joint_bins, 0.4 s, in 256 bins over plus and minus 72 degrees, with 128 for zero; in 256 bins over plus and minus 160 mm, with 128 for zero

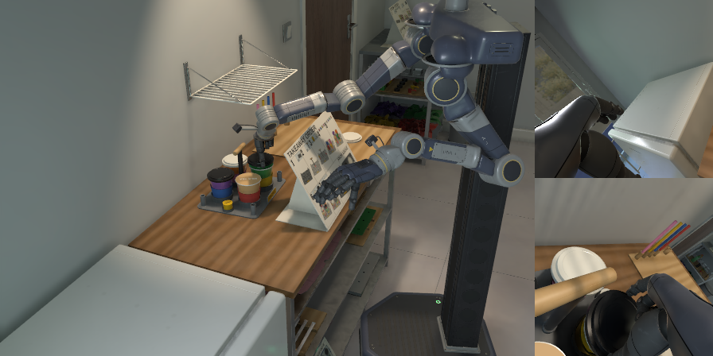R joints -10 56 -29 29 -14 -88 102, 637 -163 132, 2 -2 -100, 26 -96 3, 66, tips 14 -9 124, 15 101 125, 6 44 66, -10 42 58, -22 41 53. L joints -8 -32 36 136 3 -42 17, 360 389 286, 43 25 -87, -75 -43 -50, 96, tips 15 12 123, 21 -106 124, 4 -106 125, -13 -107 122, -28 -104 102. Torso joints 725. Base. Camera 363 1573 1009, 13 -87 -48, -99 -12 -5

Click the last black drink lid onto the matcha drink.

128 128 128 126 128 129 129 136 128 128 128 128 128 128 128 128 128 128 128 128 128 128 128 128 128 128 128 128 128 128 255 128 128 128 128 128 128 128 128 128 128 128 128 128 128 128 128 128 128 128
